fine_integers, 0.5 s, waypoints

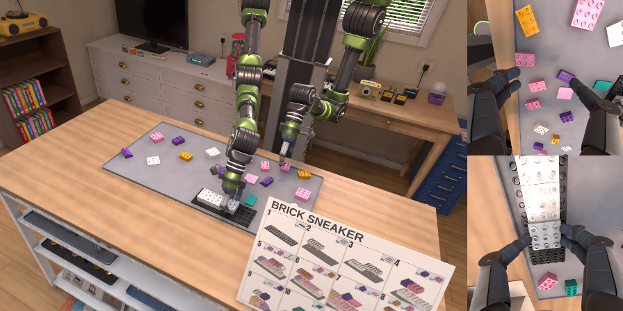R 714 21 902, -5 -1 -100, -100 2 5, 41, tips 0 -29 144, 12 30 146, -12 30 146. L 452 119 977, -2 0 -100, 100 3 -2, 77, tips 0 48 146, 12 -46 147, -12 -47 147. Base. Camera 1371 286 1662, -73 -30 -61, -43 90 8
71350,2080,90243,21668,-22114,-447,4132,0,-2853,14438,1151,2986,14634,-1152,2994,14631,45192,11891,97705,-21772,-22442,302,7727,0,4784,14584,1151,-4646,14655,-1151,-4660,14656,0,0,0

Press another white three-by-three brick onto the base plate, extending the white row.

71475,2053,88993,21757,-22207,-476,2640,0,-392,13581,1152,788,14038,-1152,793,14036,45193,11803,97710,-21768,-22438,288,7694,0,4778,14589,1152,-4682,14649,-1151,-4684,14634,-5,-26,-2
